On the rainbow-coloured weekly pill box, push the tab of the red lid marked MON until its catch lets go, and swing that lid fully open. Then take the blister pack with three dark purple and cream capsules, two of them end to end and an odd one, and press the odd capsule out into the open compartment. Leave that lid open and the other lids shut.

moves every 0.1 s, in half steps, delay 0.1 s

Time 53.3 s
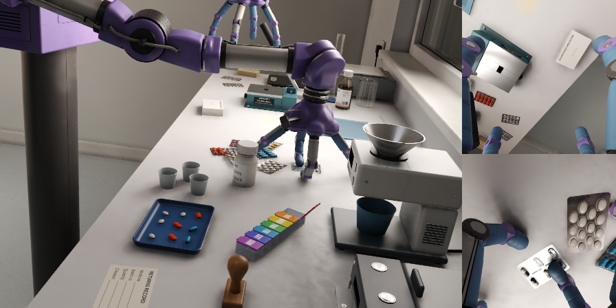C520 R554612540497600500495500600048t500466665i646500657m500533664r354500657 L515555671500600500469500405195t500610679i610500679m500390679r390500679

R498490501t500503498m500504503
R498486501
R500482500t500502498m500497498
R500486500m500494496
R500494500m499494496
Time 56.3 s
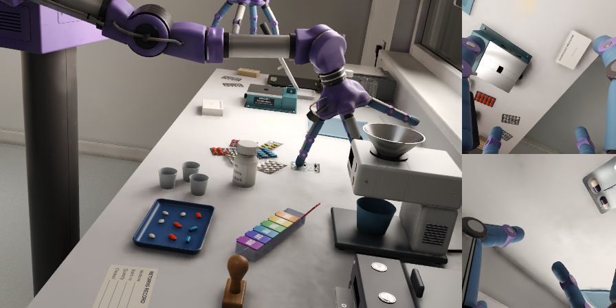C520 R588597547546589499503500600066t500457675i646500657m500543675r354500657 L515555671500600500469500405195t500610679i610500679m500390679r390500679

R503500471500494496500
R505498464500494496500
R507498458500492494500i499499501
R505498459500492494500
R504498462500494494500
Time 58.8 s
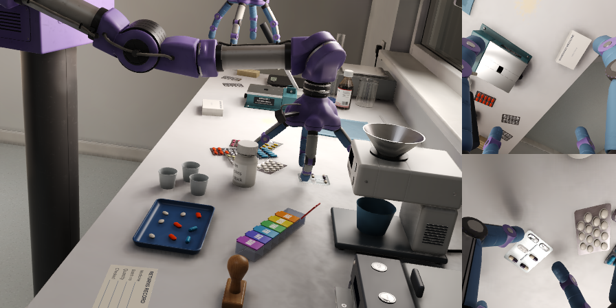C520 R554607531500600500507500600066t500457675i646500657m500543675r354500657 L515555671500600500469500405195t500610679i610500679m500390679r390500679

R499512498500496500500
R499524496500492500500
R499528496
R499522498500498500500
R498518501
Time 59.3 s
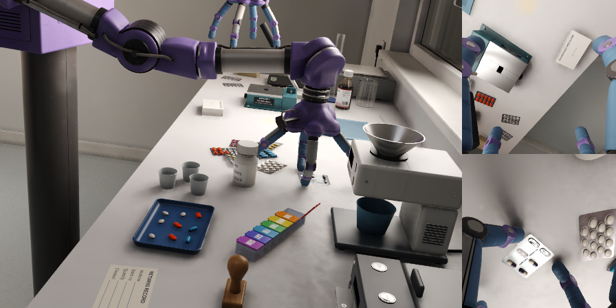C520 R554610530501600500503500600065t500458675i646500657m501543675r354500657 L515555671500600500469500405195t500610679i610500679m500390679r390500679

hold
Rt500498501m499500501
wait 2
R497520499t500506494m499488489
Rt500511489m499490491
R498522501t500514493i497500503m500487494r502500502
R499514503t500515492i494500505m500480490r506500505
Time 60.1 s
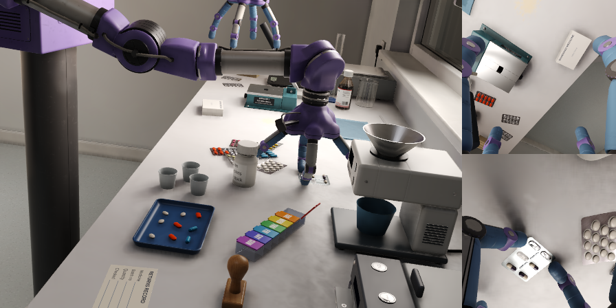C520 R554612530500600500503500600047t500466666i646500657m500533666r354500657 L515555671500600500469500405195t500610679i610500679m500390679r390500679

R498512501t500516491i493500506m500474484r509500508
R498514501t500511489i492500506m500481482r508500507
R499516503t500510490i492500506m499485487r508500506
R499518503t500509492i492500506m499490491r508500506
R498514501t500506496i492500506m500495497r508500505
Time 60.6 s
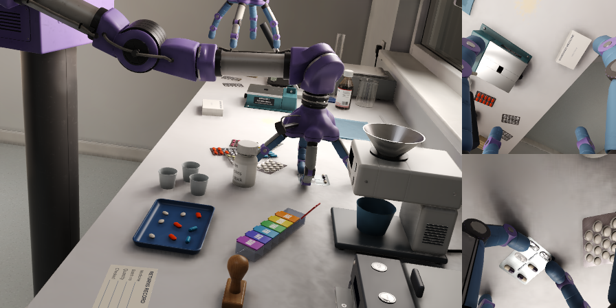C520 R554613530500600500503500600038t500469663i638500664m500526660r364500666 L515555671500600500469500405195t500610679i610500679m500390679r390500679

R496516500t500503499i492500506m500500502r505500503
Rt500498501m500506505r503500502
R496516500r503500502
Rt500498500i492500506m500505502r502500502
Rt500499500i494500504m500504502r501500501
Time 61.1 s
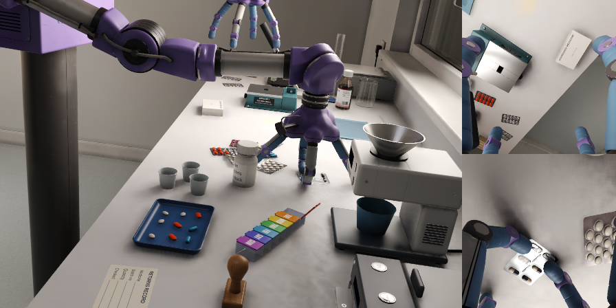C520 R554613530501600500503500600031t500473662i639500664m500524660r365500667 L515555671500600500469500405195t500610679i610500679m500390679r390500679

Rt500499500i496500503m500504502r499500499
Ri498500501m500504502r498500498
Rt500502500m500501502r497501497
R496510500t500501501i499500501m500501503
R496502500t500498503i502500499m500505505r495500496
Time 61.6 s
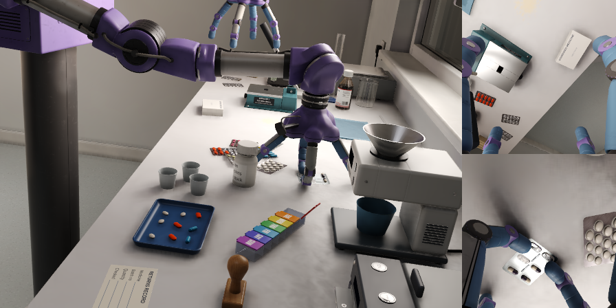C520 R554613530501600500503500600034t500472662i639500663m500525660r364500666 L515555671500600500469500405195t500610679i610500679m500390679r390500679

R496494501499498503500t500493504i505500496m500510506r494500496
R496488501498496501500t500491503i506500494m500512506r491500492
R499488503496494501500m500512506r491500492
R500492504496492501500t500498500i505500496m500506503
Ri503500497m500502501
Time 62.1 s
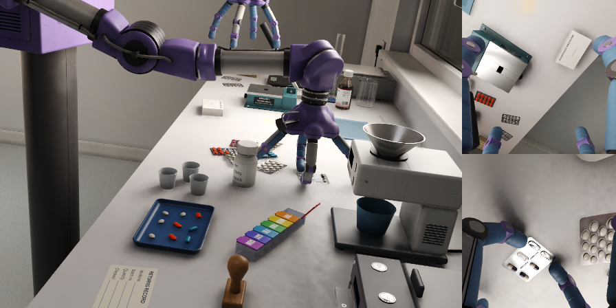C520 R553611531500600499500501600054t500464666i641500662m500537667r355500659 L515555671500600500469500405195t500610679i610500679m500390679r390500679

R498498501m500499500
Ri505500496
Rt500499501i505500496
hold
Ri503500497
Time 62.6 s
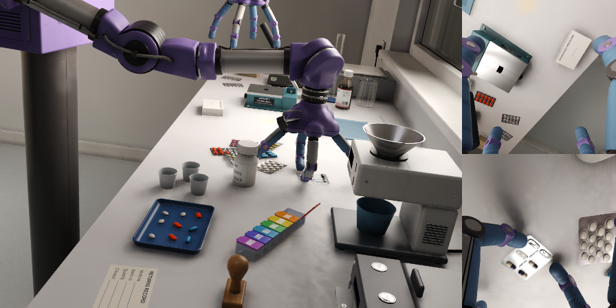C520 R553610531500600498498502600053t500464667i645500659m500537667r354500657 L515555671500600500469500405195t500610679i610500679m500390679r390500679

R498506501500498500500
R498514501502496499500
R497520499
R497520499
R497520499
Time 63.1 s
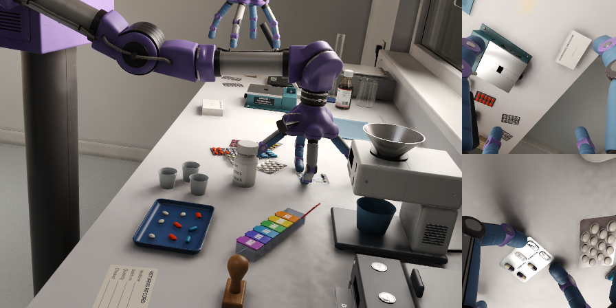C520 R553612531500600499497501600052t500464666i646500658m500536666r354500657 L515555671500600500469500405195t500610679i610500679m500390679r390500679

hold
Rt500498502m500502502
Rt500498503m500503503
hold
Rt500504498m500501500
R496522501t500507496i497500503m500489495r503500503
Rt500514491i493500506m500478487r507500506
R496518500t500517488m500472482
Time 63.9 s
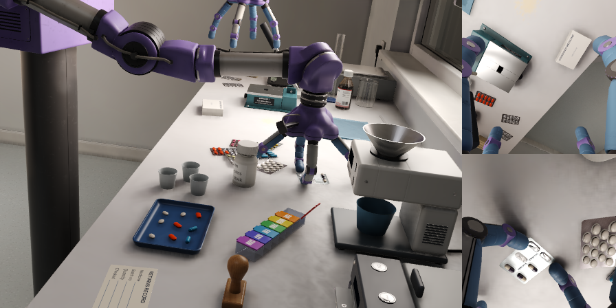C520 R553613531501600499497501600046t500468663i646500658m500534663r354500657 L515555671500600500469500405195t500610679i610500679m500390679r390500679

Rt500516490i492500506m500474484r508500506
Rt500516489i492500506m500474483r508500506
Ri492500506m500476484r508500506
Rt500512492m500481487
Rt500505500m500492498
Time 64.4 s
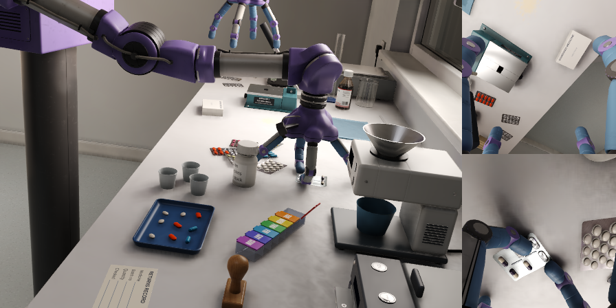C520 R553613531500600499497501600020t500479656i639500663m500518655r361500664 L515555671500600500469500405195t500610679i610500679m500390679r390500679

Rt500502502m500498502r508500506
Rt500499503m500501503
Ri495500504r505500504
R496508501t500499500i498500501m500500499r502500501
R496504501t500499499i499500500m500500499r499500499
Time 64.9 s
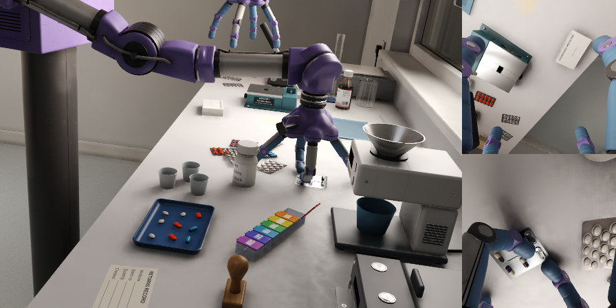C520 R553613531500600499497501600020t500479658i639500663m500519658r362500664 L515555671500600500469500405195t500610679i610500679m500390679r390500679

R498500501t500497499i500500499m500503499
R498494501t500495500i499500501m500505500r501500501
R500488500t500491506i501500500m500514508r497500498
R500486500500502500500t500489509i505500496m500514510r495500496
R499486496500506500500t500491508i506500495m500512509r495500495
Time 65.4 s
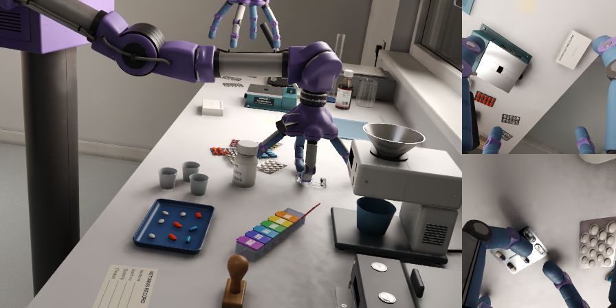C520 R553612531500600499497501600031t500473659i639500663m500524659r360500663 L515555671500600500469500405195t500610679i610500679m500390679r390500679

R500488494500510500500t500494504m500507504r496500496
R497494488502518499500m500504502
R496498484502524499500t500498501r495500496
R496502484503524501500i501500499
R500500489503518501500
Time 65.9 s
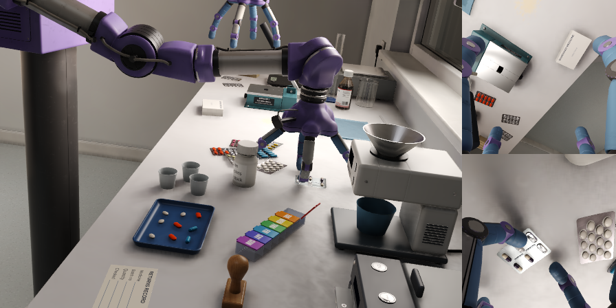C520 R552610529500600499509500600053t500463667i645500658m500537668r358500661 L515555671500600500469500405195t500610679i610500679m500390679r390500679

R500500494500510500500
hold
hold
hold
R497506499500496500500
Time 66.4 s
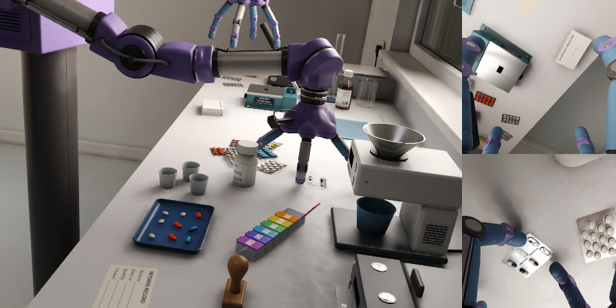C520 R552610527500600500518500598054t500463668i646500658m500537668r354500657 L515555671500600500469500405195t500610679i610500679m500390679r390500679

R496512500500492500500
R496514500
R498512501
Rt500500499
hold
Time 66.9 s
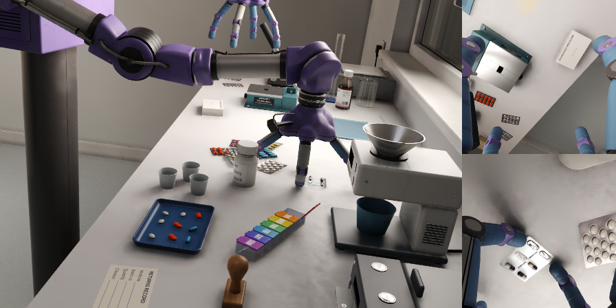C520 R551612527500600500515500599054t500463667i646500658m500537667r354500657 L515555671500600500469500405195t500610679i610500679m500390679r390500679

R498508501m500501501
Rt500499501m500502501
Rt500499502
R497510499t500505497m500496496
R497512499
R498514501m500495496
R500510500m500496499
R500510500t500501500m500501500
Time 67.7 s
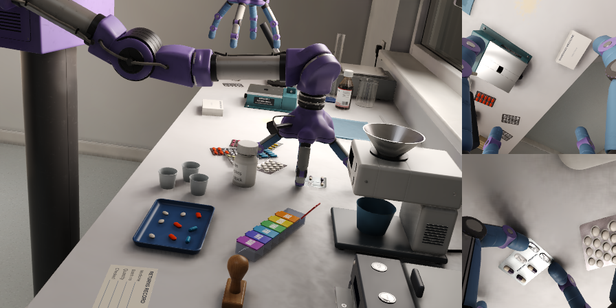C520 R551613527500600500515500599046t500468663i646500658m500533663r354500657 L515555671500600500469500405195t500610679i610500679m500390679r390500679

R498510501t500502500
R498510501t500499501m499498499r501500501
Rt500501501i495500504m499494498r504500503
Ri492500506r507500506
Ri492500506r508500506
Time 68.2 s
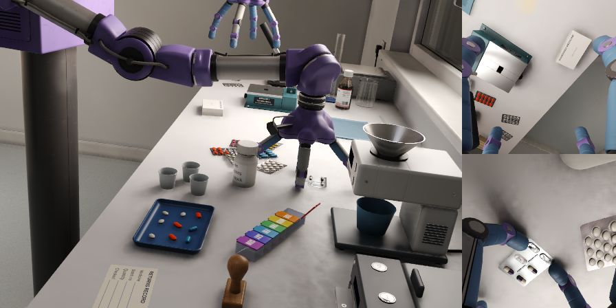C520 R551613527500600500515500599047t500467663i645500658m500534663r355500658 L515555671500600500469500405195t500610679i610500679m500390679r390500679

Ri493500506r508500506
Rt500501500i494500504r508500506
Ri493500505r508500506
Ri492500506r508500505
hold
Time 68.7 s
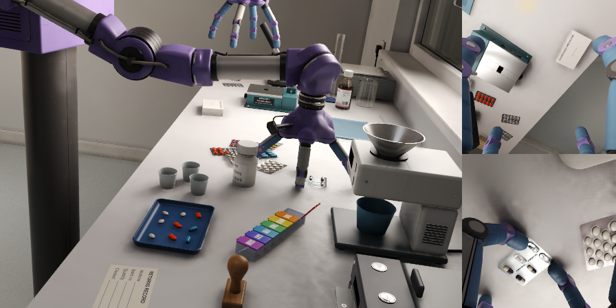C520 R551613527500600500515500599047t500466663i637500664m500533663r364500665 L515555671500600500469500405195t500610679i610500679m500390679r390500679

hold
R498508501m500496498r507500505
R498502501i494500504r506500504
R498498501t500501500i495500503
R498496501
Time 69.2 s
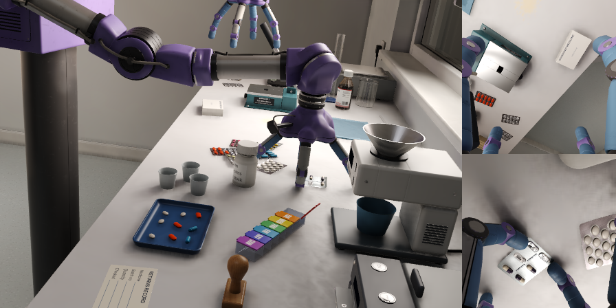C520 R551612527500600500515500599047t500466664i635500666m500532663r367500667 L515555671500600500469500405195t500610679i610500679m500390679r390500679

R498492501i496500503r503500502
R500486500t500502498r501500501
R500482500i498500501
R500480500i499500500
R500482500
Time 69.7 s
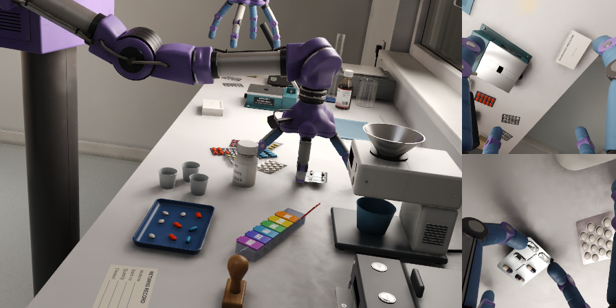C520 R551608527500600500515500599047t500466664i630500670m500532663r370500669 L515555671500600500469500405195t500610679i610500679m500390679r390500679

R500484500
hold
R500496500
Ri501500500r499500499
hold
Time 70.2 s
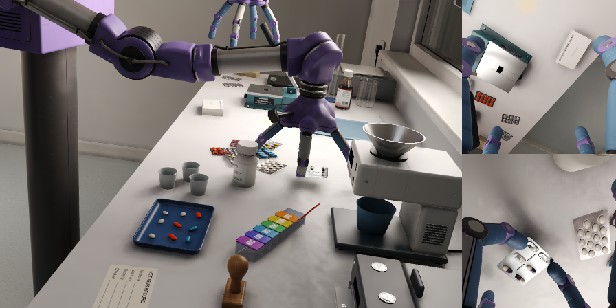C520 R551606527500600500515500599047t500466664i631500669m500532663r369500669 L515555671500600500469500405195t500610679i610500679m500390679r390500679

hold
R495500493500508500500
R489500489500516500500
R484502483500522500500
R482502481500528500500
R478500478500534500500
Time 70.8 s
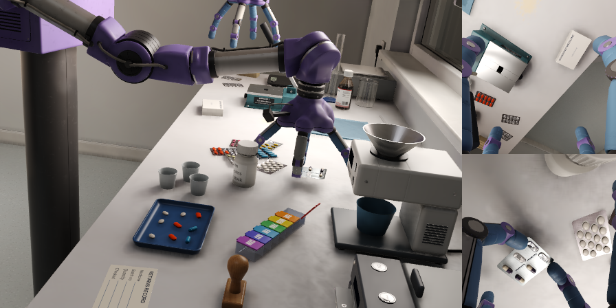C520 R549606525500600500525500597047t500466664i631500669m500532663r369500668 L515555671500600500469500405195t500610679i610500679m500390679r390500679

R475498475501536502500
R474498472501536502500
R473498470500538500500
R471496471500538500500
R473494470501538502500
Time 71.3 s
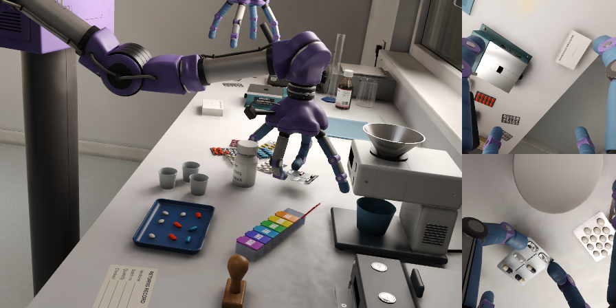C520 R543606519501600500555500583047t500466664i631500669m500532663r369500668 L515555671500600500469500405195t500610679i610500679m500390679r390500679

R474494467501538502500
R476492467501540502500
R477492468500540500500
R478490468500538500500
R482492466501538502500
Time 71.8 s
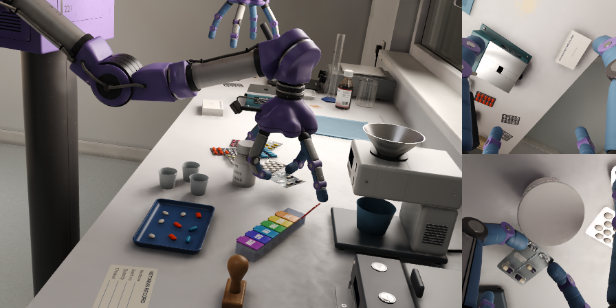C520 R536604510501600500581499558047t500466664i631500669m500532663r369500668 L515555671500600500469500405195t500610679i610500679m500390679r390500679

R485494463501538502500
R492496458501538502500
R497498456500538500500
R502498452500538500500
R506500450500538500500
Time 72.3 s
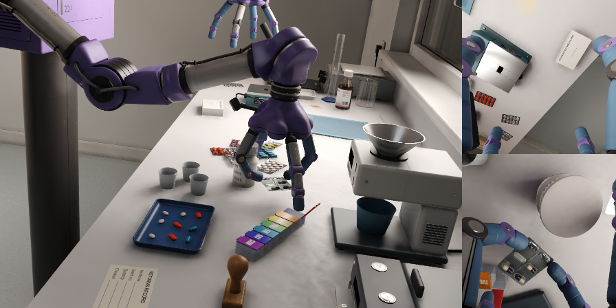C520 R533602500500600500597500526047t500466664i631500669m500532663r369500668 L515555671500600500469500405195t500610679i610500679m500390679r390500679

R510498449500536500500
R513498452500536500500
R515498455499534498500
R517498461499528498500
R517502467500522500500
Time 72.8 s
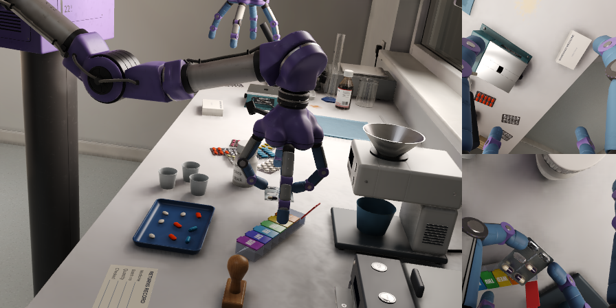C520 R535602487500600501600500492047t500466664i631500669m500532663r369500668 L515555671500600500469500405195t500610679i610500679m500390679r390500679

R517504474498518501500
R511506485
R505502496499502498500
R500500500
hold
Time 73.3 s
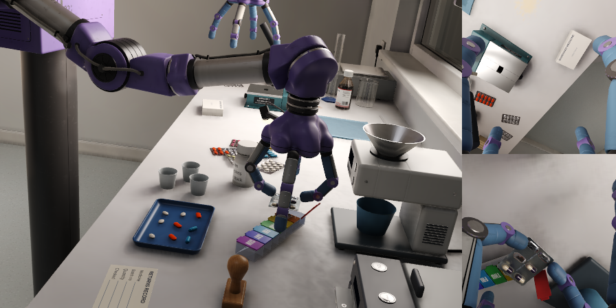C520 R539603482500600500598500479047t500466664i631500669m500532663r369500668 L515555671500600500469500405195t500610679i610500679m500390679r390500679

hold
R502506499500494500500
R502514499500490500500
R501516497500492500500
R502514499
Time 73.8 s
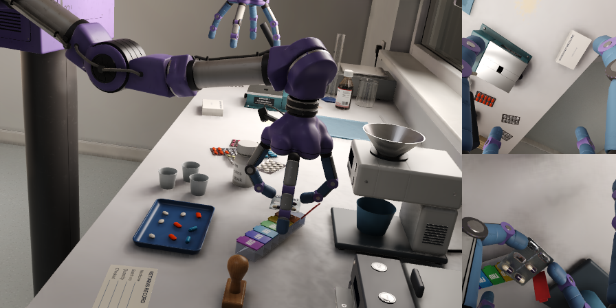C520 R539605481500600500599500484047t500466664i631500669m500532663r369500668 L515555671500600500469500405195t500610679i610500679m500390679r390500679

R502510499
R500508500
hold
R500502500
hold
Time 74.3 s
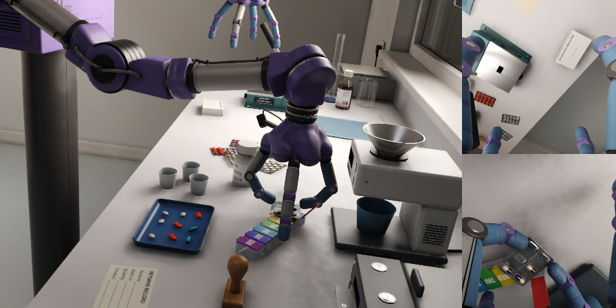C520 R539607481500600500599500484047t500466664i631500669m500532663r369500668 L515555671500600500469500405195t500610679i610500679m500390679r390500679

hold
R500500500t500502500i500500499
R500498500t500501502i504500497m500500503r496500498
R500496500t500495510i511500492m500507510r490500493
R500494500t500491512i513500491m500512514r487500490
R500492500t500490511i511500491m500512512r490500491
